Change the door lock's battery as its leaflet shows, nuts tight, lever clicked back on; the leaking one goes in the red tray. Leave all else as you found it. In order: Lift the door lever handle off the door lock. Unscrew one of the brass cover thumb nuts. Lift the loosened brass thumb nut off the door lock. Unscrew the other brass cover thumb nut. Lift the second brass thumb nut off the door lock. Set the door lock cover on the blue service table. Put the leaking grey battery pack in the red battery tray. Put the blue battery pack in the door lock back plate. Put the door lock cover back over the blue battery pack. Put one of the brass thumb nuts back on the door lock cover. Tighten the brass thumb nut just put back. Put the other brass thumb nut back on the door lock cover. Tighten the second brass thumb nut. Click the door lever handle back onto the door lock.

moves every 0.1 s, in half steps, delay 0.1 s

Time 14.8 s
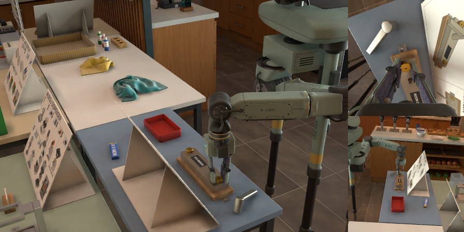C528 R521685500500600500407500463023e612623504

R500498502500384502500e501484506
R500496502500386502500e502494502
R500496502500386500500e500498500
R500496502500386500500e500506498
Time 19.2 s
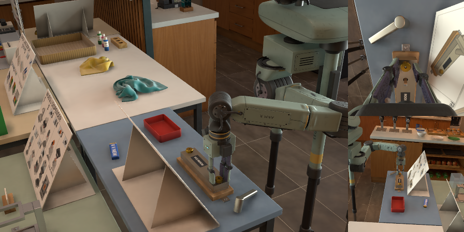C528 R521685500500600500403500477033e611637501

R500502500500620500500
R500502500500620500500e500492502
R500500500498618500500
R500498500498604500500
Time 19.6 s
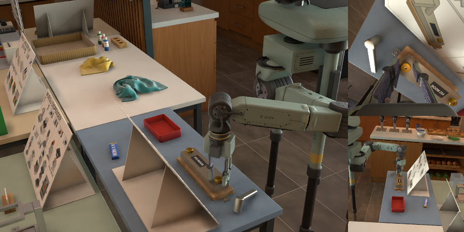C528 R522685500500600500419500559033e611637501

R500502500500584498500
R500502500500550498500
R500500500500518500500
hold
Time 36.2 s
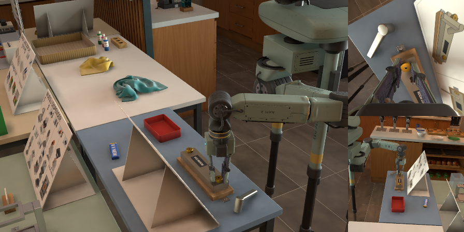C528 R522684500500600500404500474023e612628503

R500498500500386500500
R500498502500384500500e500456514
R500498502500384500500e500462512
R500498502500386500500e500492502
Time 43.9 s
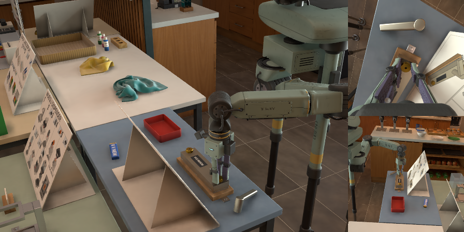C528 R522684500500600500454500411023e612622505

R500498502500384500500e500492502
R500498500500382500500e500494502
R500496500500386500500e500506498
R500496500498386500500e500500500
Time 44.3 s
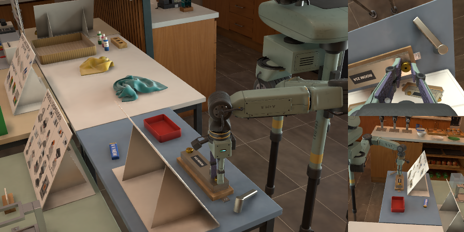C528 R522684500500600500536500407023e612621505

R498496502498386502500e500500500
R498496502500384502500e500500500
R498496500500386500500e500496500
R498496500500384500500e500504498
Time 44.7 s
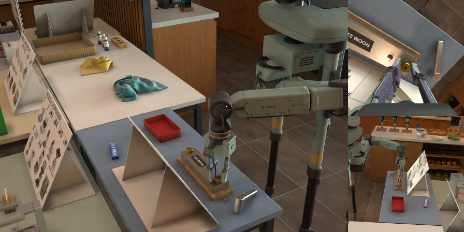C528 R522684500500600500593500464023e612621505

R498496500500384502500
R498496500500386502500e500502500
R498496500500388500500e500502498
R500496500500390500500
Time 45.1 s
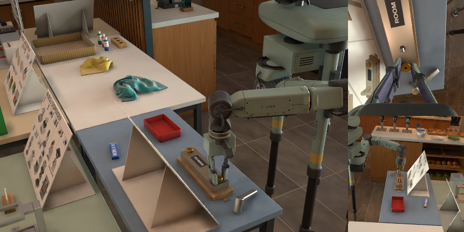C528 R522684501500600500589500546023e612621505

R500498500500404500500
R500498500500420500500e499488506
R500500500500454500500
hold
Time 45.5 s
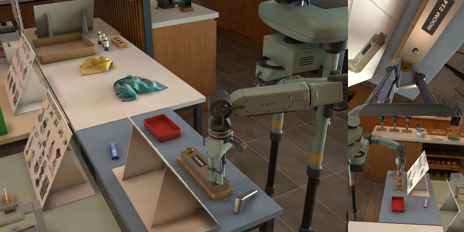C528 R521684501500600500551500586023e612618507

hold
hold
R502486500500514500500e502506498
R503474504500534500500
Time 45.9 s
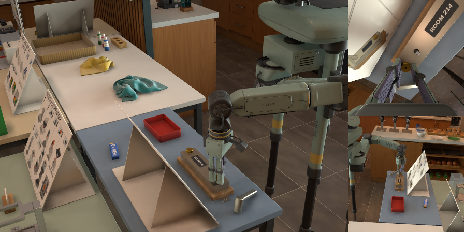C528 R522683501500600500553500585023e612618507

R512470514500564500500
R523474523500590500500
R532482530500604500500
R538492535500608498500e532542500
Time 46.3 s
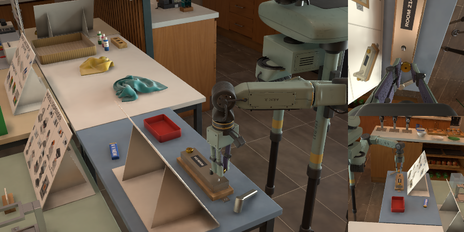C528 R526677505499600500591501541023e617622507

R538500537500606498500
R536508537500606498500
R534522535500606498500
R530538530500608498500e528544504
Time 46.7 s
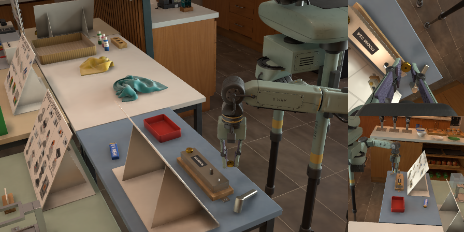C528 R534679513500600499594500465023e623632507

R521556523502598498500e523528507
R514566516502584500500
R507560509500560500500
R504548503500540500500
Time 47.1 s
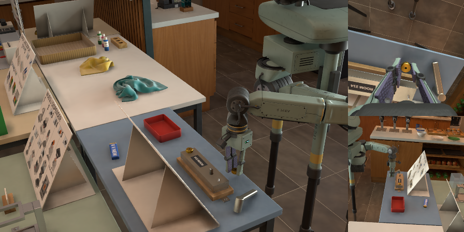C528 R537692516500600500557500418023e627640508

R502534500500524500500
R500526500500516500500
R500512500500508500500
hold
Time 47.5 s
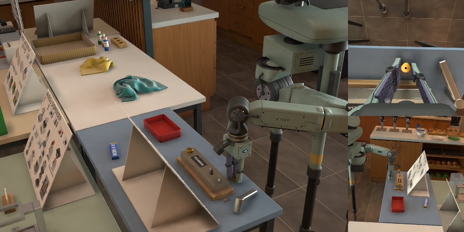C528 R537697516500600500545500411023e627643508

hold
R500502500500500500511
hold
hold
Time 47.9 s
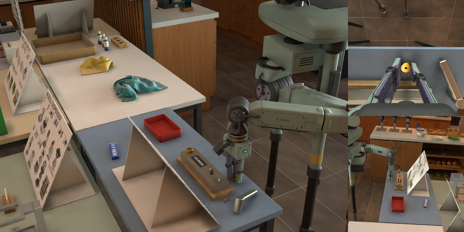C528 R537697516500600500545500411026e627643508

hold
R500498502500502500500
R500484502500512500500
R498462500500528500500
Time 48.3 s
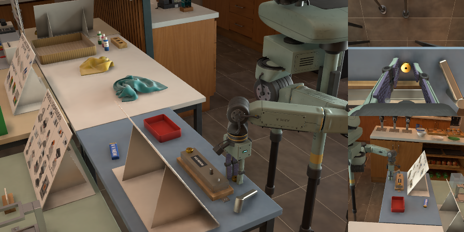C528 R537696516500600500541500409034e627643508

R494434503500558500500
R487416508500588500500e480444497
R476422517500606500500e471436494
R467438524500614500500e459448489
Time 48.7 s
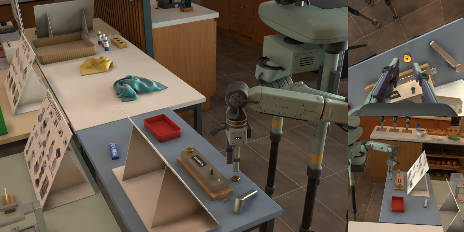C528 R535680518500600500486500401034e623634507

R458458529500618498500e450464481
R453476532500616498500e446474479
R449488538500618500500e433498473
R446496539500618500500e435494475
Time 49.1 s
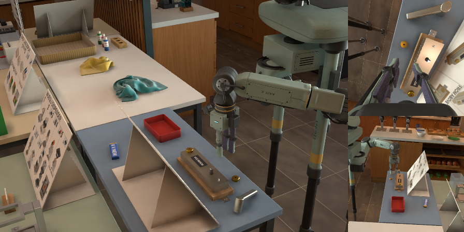C528 R525674525500600500415500447034e611629503

R447500537500618500500e430496479
R447500537500618500500e428500481
R446502539502616500500e429496485
R446502539502618500500e425502486
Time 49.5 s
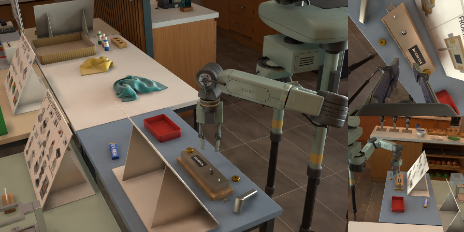C528 R514674533500600500404500529034e596627499

R449502538500618500500e427506488
R449508538500618500500e430502493
R453516534500614500500e434514493
R458524531500610502500e439534492
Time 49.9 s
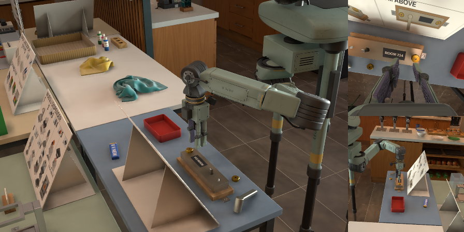C528 R503676541501600500460501592034e580629497

R473534519500584502500
R487540508500560500500
R498536502500538500500
R500528500500524500500
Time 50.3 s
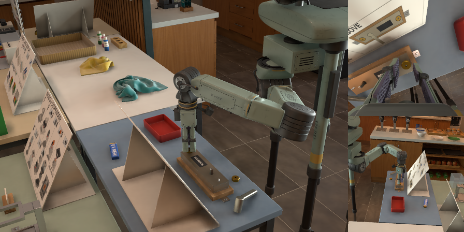C528 R499683544500600500507500600034e574637496

R500516500500512500500
hold
hold
R500500500500500500483
hold
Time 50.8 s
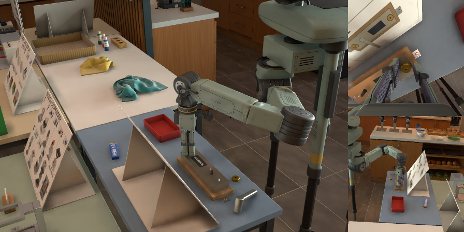C528 R499685544500600500512500599034e574638495

hold
hold
hold
hold
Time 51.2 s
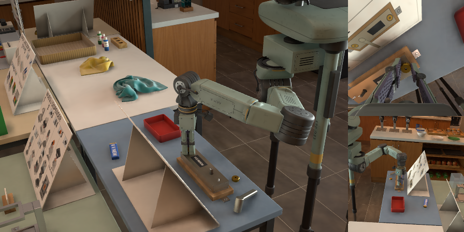C528 R499685544500600500513500599024e574638495

hold
R500500498500500500492
R500500498500494500500
R500500498500464502500
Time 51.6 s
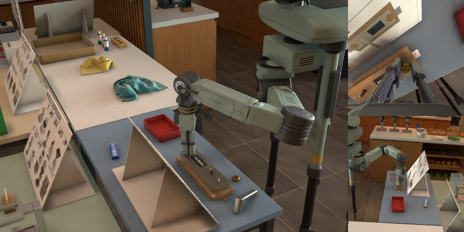C528 R500685544500600500512500599023e574638495

R500500498500430502500
R498500498500404500500
R498500498500388500500
R500498500500386500500
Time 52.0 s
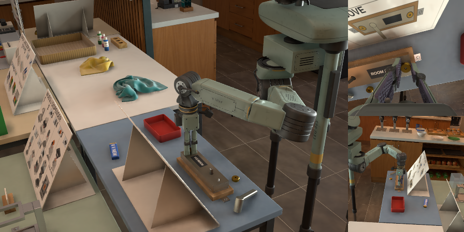C528 R500685544500600500460500592023e576633496

R500498500500384500500
R500498500500384500500
R500498500500384500500e508450513
R500498500500386500500
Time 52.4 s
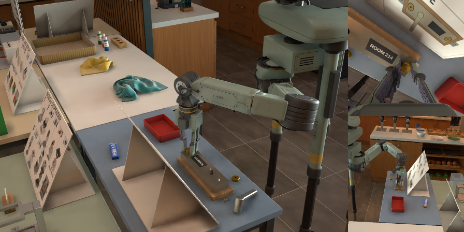C528 R500685544500600500405500531023e578625498

R500498502500384500500e504460513
R498498502500386500500e499490504
R498498502500386500500e500500500
R498496502500386502500e498508498
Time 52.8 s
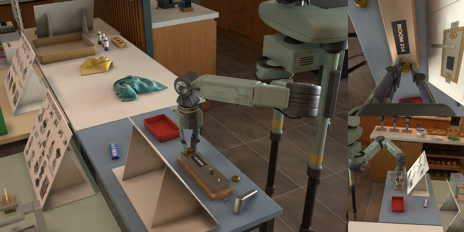C528 R500685544500600500413500450023e578620500

R498496502500384502500
R498496502500384502500e500504498
R498496502500386502500e500502500
R498496502500384502500e499512496
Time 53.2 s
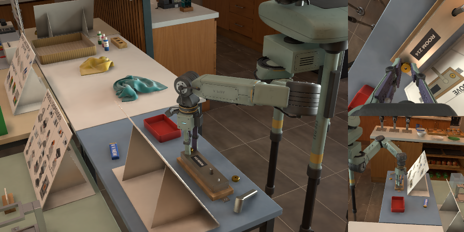C528 R500685544501600500478500402023e578620500

R498496502500384502500e500500500
R496496501500384502500e500500500
R496496499500384502500e500496502
R496494499500384502500e498504500
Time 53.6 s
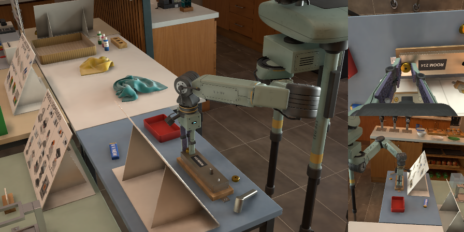C528 R500685544501600500558500419023e579621499

R498494500500384502500e500502500
R498494500500386502500e499492504
R498494500498388502500e498500500
R498494500498400500500
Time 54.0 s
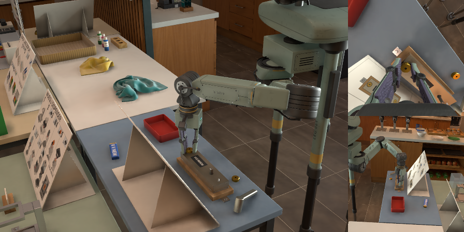C528 R500685544500600500599500489023e579621499

R498494500500422500500
R498494498500454502500
hold
hold
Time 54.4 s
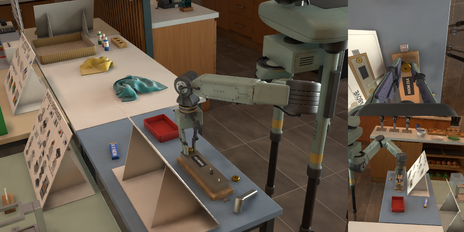C528 R500685544500600500593500536023e579618500

hold
R498494498500500500510
hold
hold
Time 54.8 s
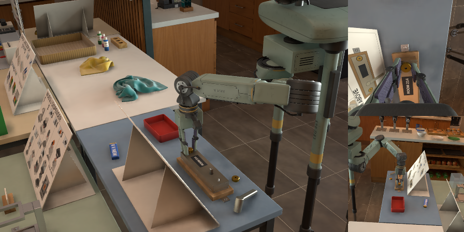C528 R500684544500600500593500537029e579618500

hold
R500500500500520500500
R500500500500552500500e495526491
R500502502500582500500
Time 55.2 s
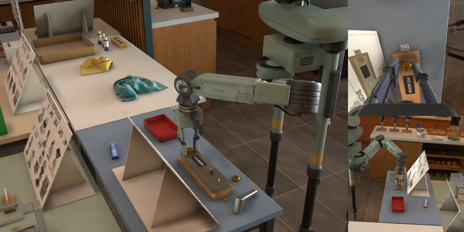C528 R500684544500600500598500520033e579620500

R500502500500602500500
R500500500498610500500
R500500500498612500500
R502502500500610500500e491542491
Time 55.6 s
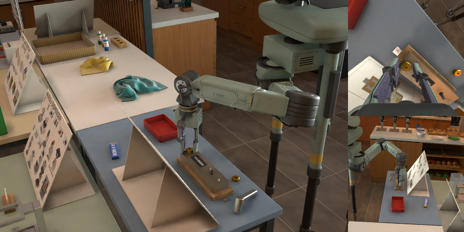C528 R500684544500600500585500447033e577628497

R500502500500614500500
R500500500500612500500
R500500500500610500500
R500500500500614498500e492520497
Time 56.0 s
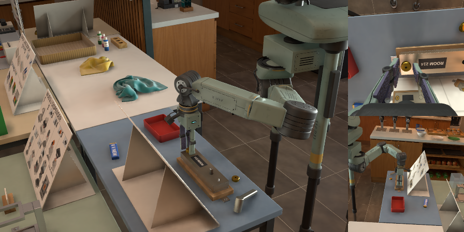C528 R500685544500600500518500402033e576636496

R500500500498612500500e498502500
R500500500498614500500
R500500500500612500500e498504500
R498502500500612500500e504492501
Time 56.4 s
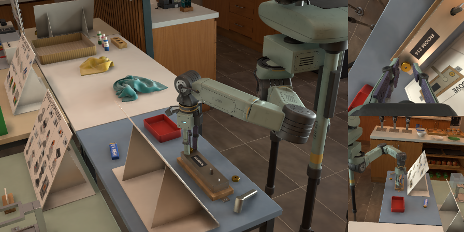C528 R500685544500600500440500420033e575638496

R500502500500612500500
R502500500500612498500e502494500
R500500500500610498500e498492502
R500500500500612500500
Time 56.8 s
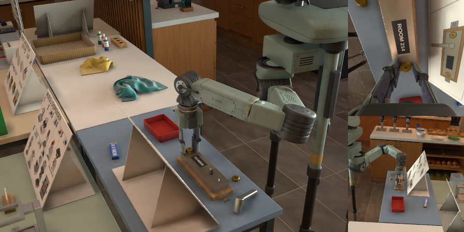C528 R500685544500600500401500488033e575636496

R500500500500614500500e504500499
R500500500500612500500e502488502
R500500500500612500500
R500502500500610500500e500502500
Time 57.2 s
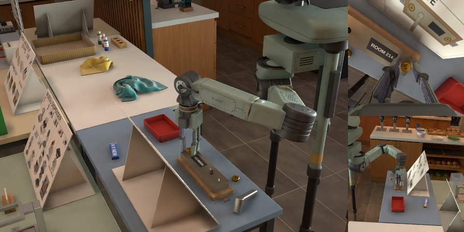C528 R500685544500600500424500565033e575637496

R500502500500612500500e500494502
R500500500500604500500
R500500500500586500500
R500500500500562500500
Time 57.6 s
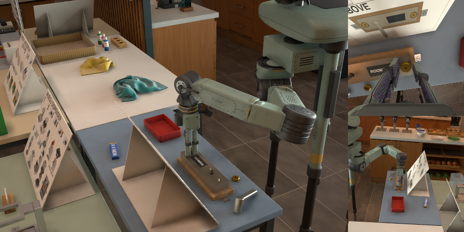C528 R500685544500600500488500599033e575639495

R500500502500528500500
R500500500
hold
hold
hold
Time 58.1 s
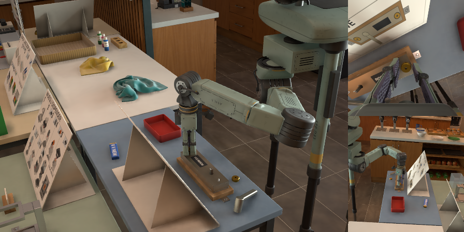C528 R500685544500600500500500600033e575640495

R500500500500500500483
hold
hold
hold
R500500500
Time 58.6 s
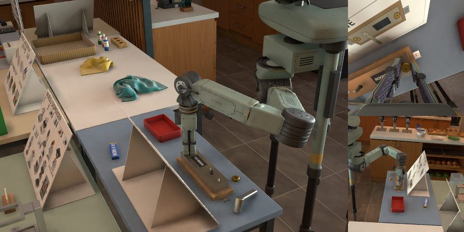C528 R500685544500600500500500600024e575640495

hold
R500500500498500500491
hold
R500500500500494500500
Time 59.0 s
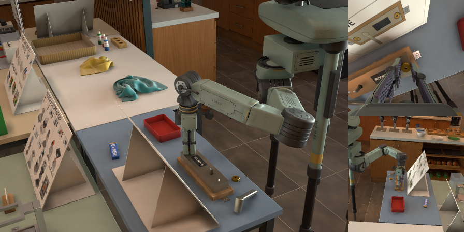C528 R500685544500600500500500600023e574640495

R500500500500464500500
R500500500500430500500
R500498500500404500500
R500498500500392500500
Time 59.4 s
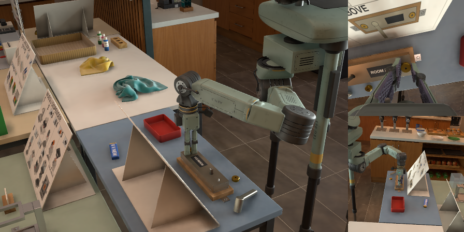C528 R500685544500600500457500590023e575636496

R500498500500388500500
R500498500500384500500
R500498500500386500500
R500498500500386500500
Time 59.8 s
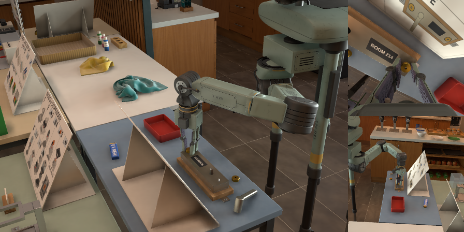C528 R500685544500600500405500530023e577629497

R500498502500384500500e508450513
R500498502500384500500
R500496502500384500500e501482506
R500496502500386502500e502496502
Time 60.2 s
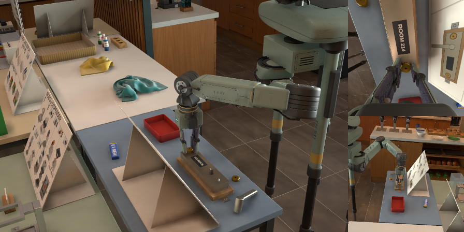C528 R500685544501600500414500448023e578621499

R498496502500388502500e502498500
R498496502500386502500e500498500
R498496502500384502500e502494502
R498496502500386502500e502500500
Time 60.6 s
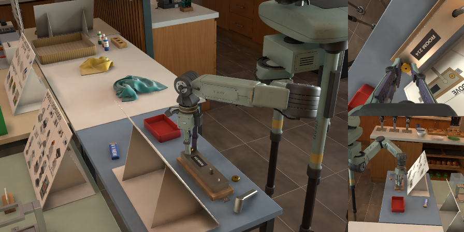C528 R500685544501600500481500402023e578620500

R498496502500386502500e500500500
R498496500500386502500e498506498
R498494500500384502500e500500500
R498494500500384502500e498506500
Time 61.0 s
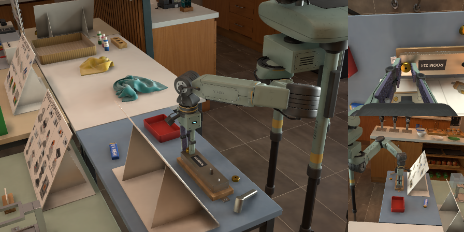C528 R500685544500600500560500420023e579621499

R498494500498386502500e499492504
R498494500498384502500e498502500
R498494500500386500500e500494502
R498494500500388500500e498496502
